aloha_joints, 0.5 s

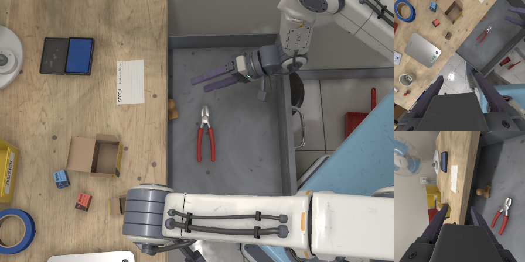R joints -14 62 123 142 67 -91, 715 62 218, 53 71 -46, -32 -34 -89, 56. L joints 39 -7 121 0 66 -39, 493 359 505, 0 0 -100, 0 -100 0, 80. Torso joints 849. Camera 412 332 1292, 20 -15 -97, -72 -70 -4
[0.685, -0.128, 2.111, -0.001, 1.158, -0.684, 1.00, -0.236, 1.085, 2.150, 2.473, 1.164, -1.580, 0.70, 0.849]

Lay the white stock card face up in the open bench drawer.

[0.685, -0.128, 2.111, 0.000, 1.159, -0.685, 1.00, -0.412, 1.116, 1.692, 2.654, 0.749, -1.392, 0.70, 0.849]
